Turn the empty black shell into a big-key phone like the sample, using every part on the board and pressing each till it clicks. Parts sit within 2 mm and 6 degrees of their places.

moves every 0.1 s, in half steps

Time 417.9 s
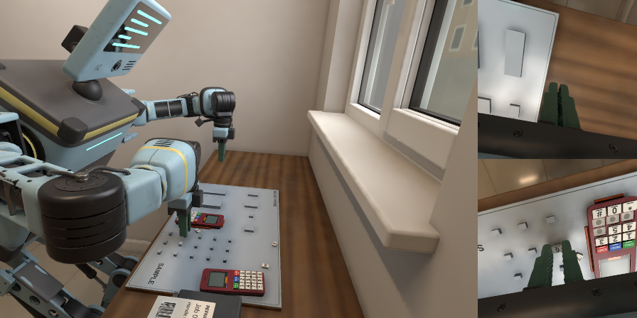C520 R468611407501600500513500599014e450552332 L485593494500600500513500599003e448554560

R499470528
R496478556
R493486570
R496492564e526490563
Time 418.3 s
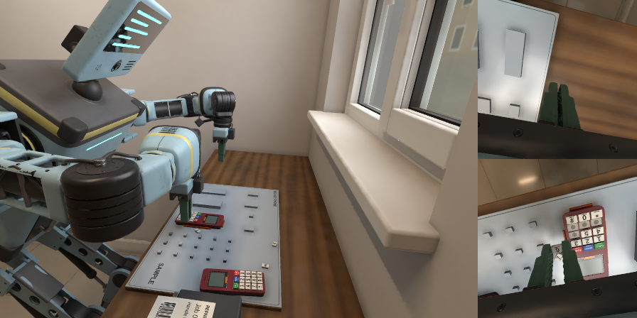C520 R467606417500600500513500599014e454550341 L485593494500600500513500599003e448554560

R498496540e515492539
Re504496510
hold
hold
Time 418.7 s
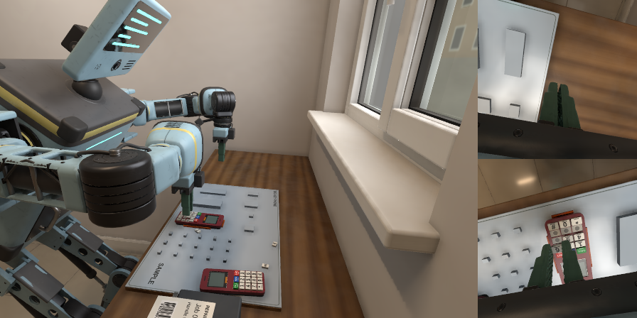C520 R467605422501600501513499599014e456549346 L485592494500600500513500599003e448553560

hold
hold
R500512500
R500524500498498500500
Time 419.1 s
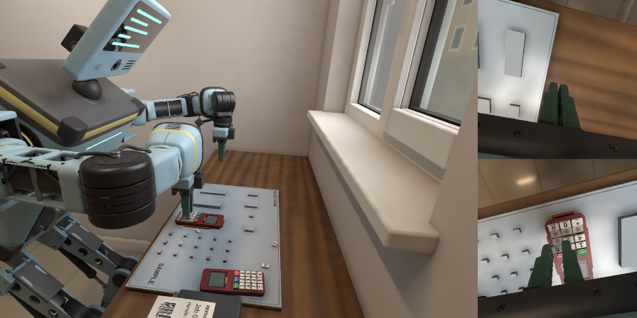C520 R467607422500600500513500599014e456549346 L485593494500600500513500599003e448553560

R500526500
R500518500
R500510500
R500504500500500500514
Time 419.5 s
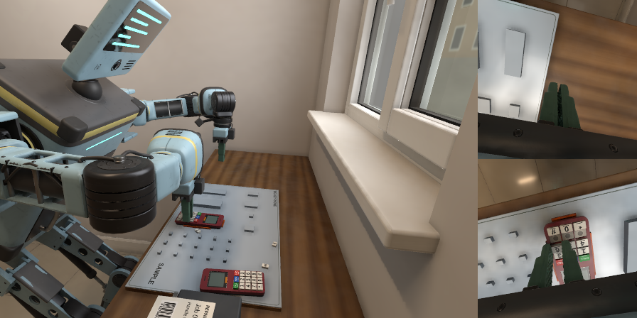C520 R467610422500600500512500599014e456551346 L485593494500600500513500599003e448553560

R500502500500500500505
hold
hold
R500500500
R500496500
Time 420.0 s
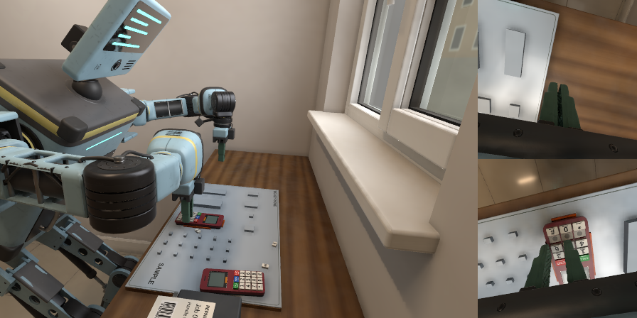C520 R467610422501600500512500599020e456551346 L485593494500600500513500599003e448553560

R500492500
hold
hold
hold
R500500500500500500487
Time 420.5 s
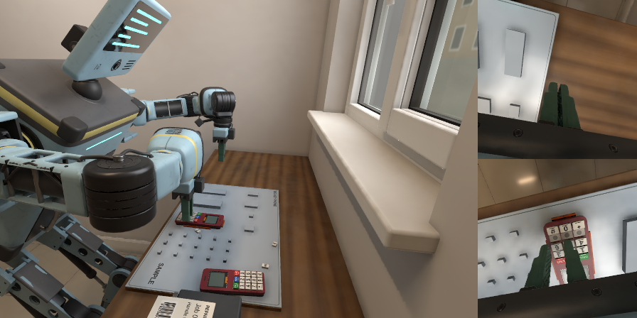C520 R467609422500600500512500599019e456551346 L485593494500600500513500599003e448553560

hold
hold
hold
R500502500
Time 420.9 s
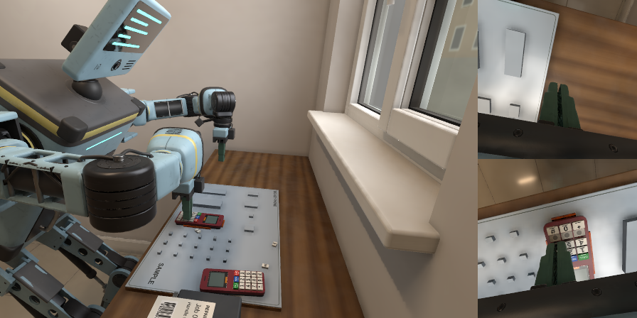C520 R467609422500600500512500599003e456551346 L485593494500600500513500599003e448553560

R500506500
R500508500
R500508500
R500506500
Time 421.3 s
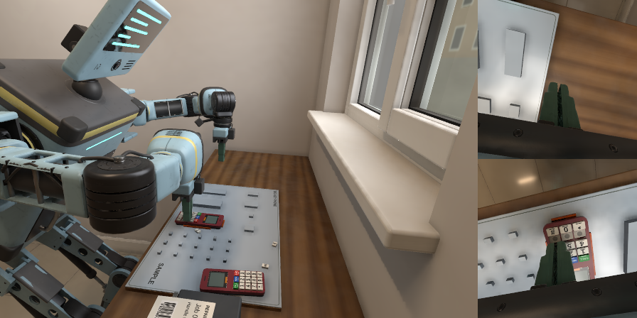C520 R467610422501600500512500599003e456552346 L485593494500600500513500599003e448553560

hold
hold
R500490500
R500478500500504500500
R502476496500520500500
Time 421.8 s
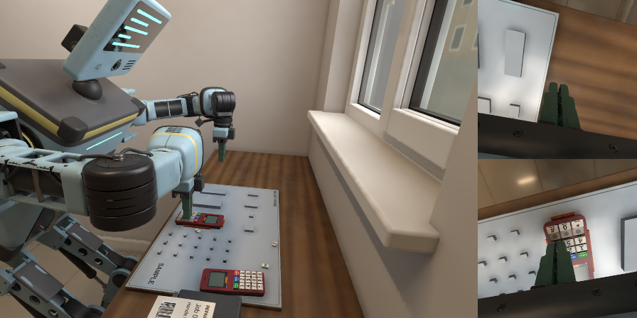C520 R467607422501600500515500599003e456551346 L485593494500600500513500599003e448553560

R504484492500540500515
R508494488500566500500
R511498486500590500500e496494492
R513500484500600500500e495494486
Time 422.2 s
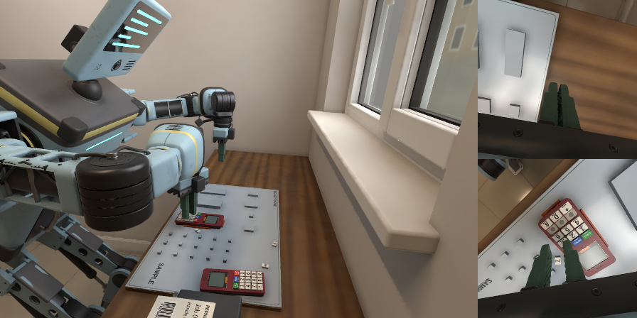C520 R469606420500600500564500577018e455549344 L485593494500600500513500599003e448553560

R513500484500600500500e494494488
R513502482500602500500e494492490
R511502484500602500500e494496488
R511500484500600498500
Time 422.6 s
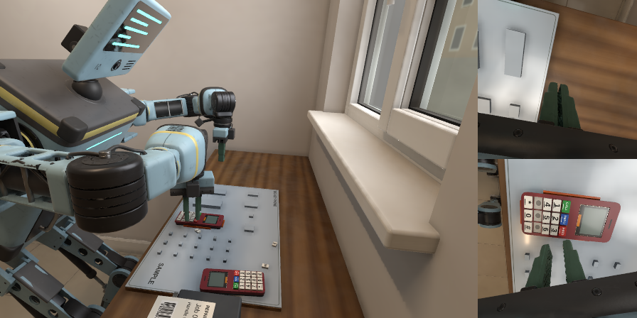C520 R471606416500600500598500521018e454548341 L485593494500600500513500599003e448553560

R513500484500600498500
R513500484500602500500
R511502484500598500500
R509502486500578500500e496496494
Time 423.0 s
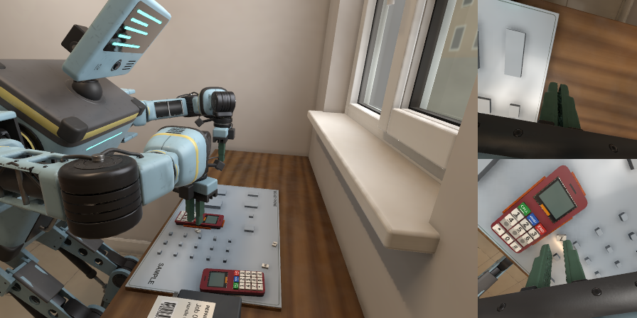C520 R474607413501600500583500444018e453548339 L485593494500600500513500599003e448553560

R506500490500556500500e496492494
R504500496500528500500
hold
hold
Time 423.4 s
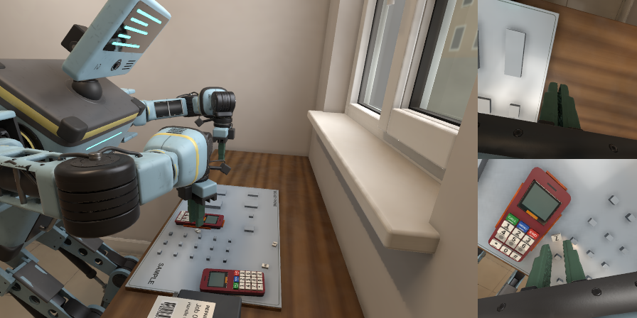C520 R475607412501600500571500430018e453547338 L485593494500600500513500599003e448553560

R500500500498500500500
hold
R500500500500500500500
R500502500
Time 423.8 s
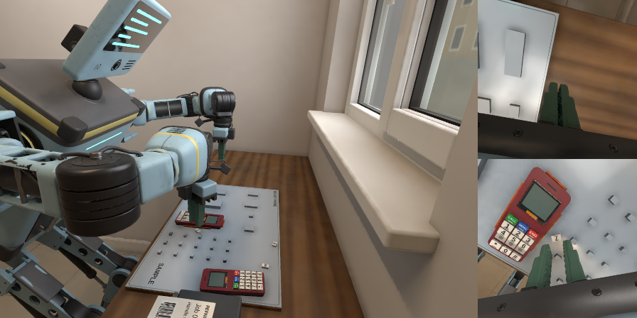C520 R475607412501600500571499429018e453547338 L485593494500600500513500599003e448553560

R500516500
R500530500
R500532500
R500524502
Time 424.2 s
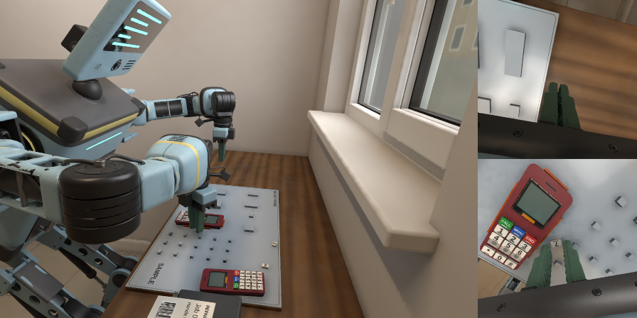C520 R475612412500600500571500429018e453550338 L485593494500600500513500599003e448553560

R500514502
hold
hold
R500500498502500500492
hold
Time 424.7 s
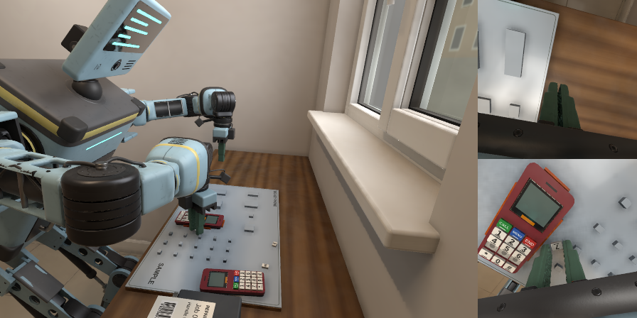C520 R475613412501600500571500430015e453551338 L485593494500600500513500599003e448553560

R500500500
hold
hold
R500500500498500500495
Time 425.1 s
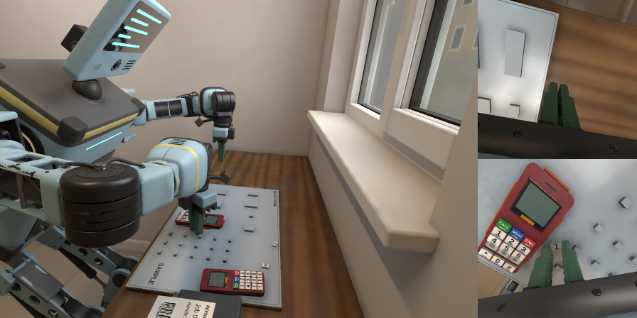C520 R475613412500600501571500430014e453551338 L485593494500600500513500599003e448553560

hold
hold
R500480500
R500464500502496500500
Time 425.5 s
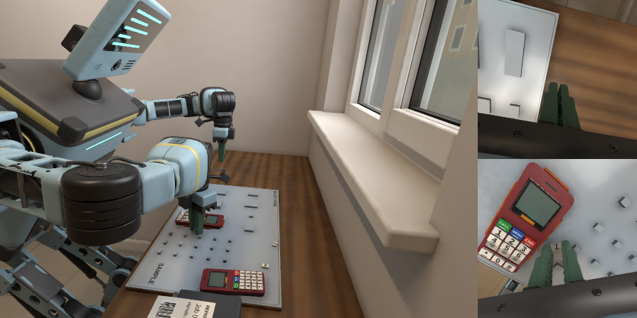C520 R475612412500600500571500430014e453550338 L485593494500600500513500599003e448553560

R498466506502480500500
R494478512500460500500
R491488520498434500500
R489496526500412500500e509492522
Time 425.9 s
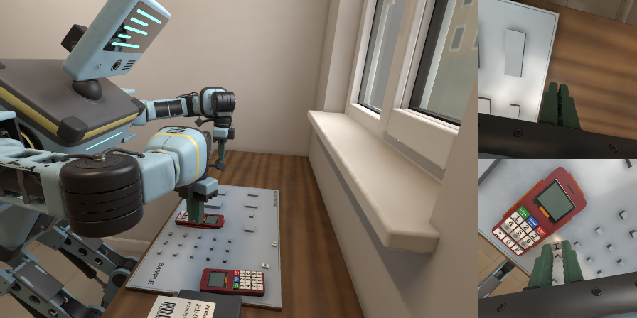C520 R473606414501600500588499453014e454548340 L485593494500600500513500599003e448553560

R487498530500402500500
R487496530500400500500
R487498530500400502500
R487498532500398502500
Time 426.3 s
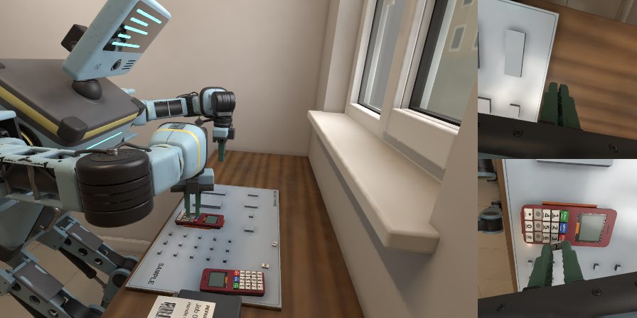C520 R471606421500600500597500525014e456548345 L485593494500600500513500599003e448553560

R487498532502398500500
R487498530502400500500e507496522
R485498527500400500500e507494524
R487498528500404500500
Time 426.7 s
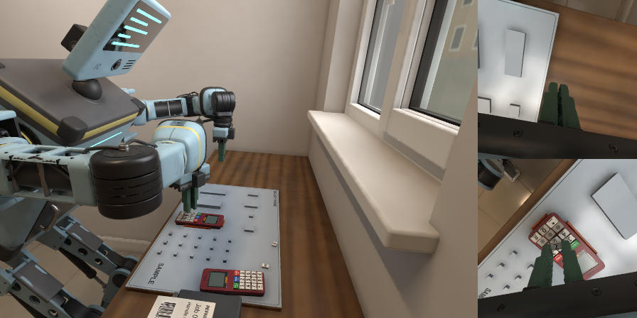C520 R468605427500600500553500584014e458548351 L485592494500600500513500599003e448553560

R489498524500422500500
R493498516500446500500
R496500508500472500500
R500500502
